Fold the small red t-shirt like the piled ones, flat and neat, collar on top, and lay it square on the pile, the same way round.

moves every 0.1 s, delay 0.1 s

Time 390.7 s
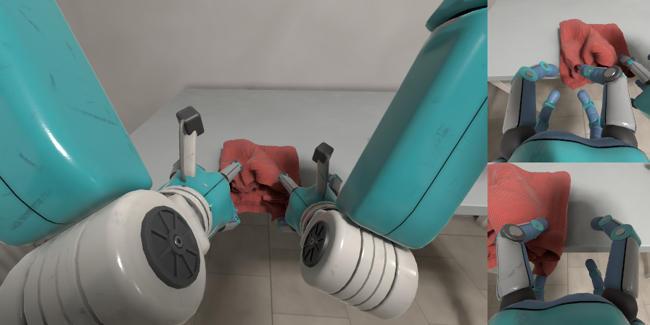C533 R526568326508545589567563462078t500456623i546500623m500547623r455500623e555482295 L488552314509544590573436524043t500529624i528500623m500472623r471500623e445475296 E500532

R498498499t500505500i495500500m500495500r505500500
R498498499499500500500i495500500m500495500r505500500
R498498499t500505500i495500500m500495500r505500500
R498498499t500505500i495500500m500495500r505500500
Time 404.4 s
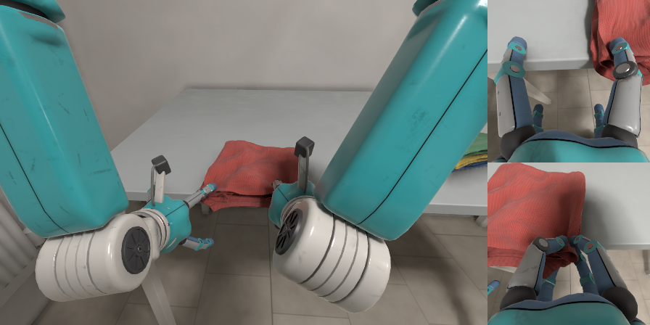C533 R520567325508548587567562460006t500489624i509500625m500509625r489500624e552480295 L471576327508555583574441532126t500572623i573500623m500427623r427500623e449478295 E500532

hold
Lt500494503
hold
hold
hold
hold
Lt500494502
hold
hold
hold
Lt500494501
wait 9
L499499499t500496502i498500501m500503501r503500501
L500498500t500492503i490500504m500511504r511500504
L501498500t500499500i497500500m500504500r504500500
L502497500i497500499m500503499r503500499
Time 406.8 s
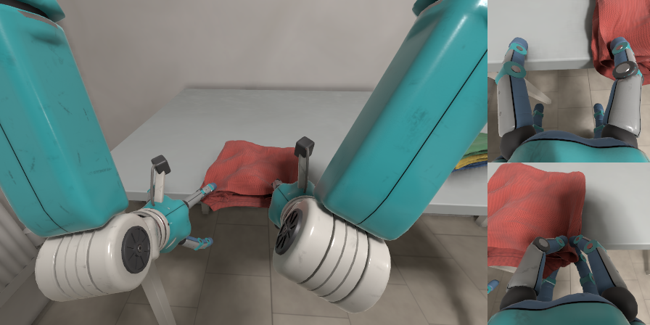C533 R520567325508548587567562460006t500489624i509500625m500509625r489500624e552480295 L471576327508555583574441532126t500572623i570500624m500430624r431500624e449477295 E500532

L502497500501500500500m500500498r500500498
L502497500i498500499m500502499r502500499
L502497500i497500500m500504500r504500500
L503496500i496500500m500505500r504500500
